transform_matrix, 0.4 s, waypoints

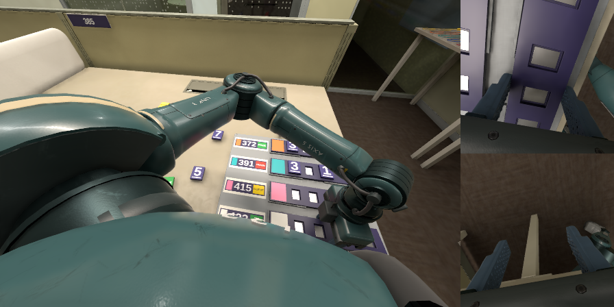R 551 -296 111, 1 -1 -100, -85 -53 0, 72. L 331 -43 25, -6 -4 -100, -85 -53 7, 63. Base. Head 42 49. Camera 87 52 458, 48 44 -76, 67 -74 0
right matrix: 0.530 -0.848 0.005 0.551 -0.848 -0.530 -0.006 -0.296 0.008 -0.001 -1.000 0.111; gripper: 0.072
left matrix: 0.528 -0.847 -0.058 0.331 -0.849 -0.527 -0.036 -0.043 0.000 0.068 -0.998 0.025; gripper: 0.063
base: 0.000 0.000 0.000
head: 0.736 0.864

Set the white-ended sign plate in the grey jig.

right matrix: 0.530 -0.848 0.005 0.551 -0.848 -0.530 -0.006 -0.296 0.008 -0.001 -1.000 0.110
left matrix: 0.530 -0.848 0.003 0.331 -0.848 -0.530 0.004 -0.041 -0.002 -0.005 -1.000 0.021; gripper: 0.053
head: 0.734 0.863
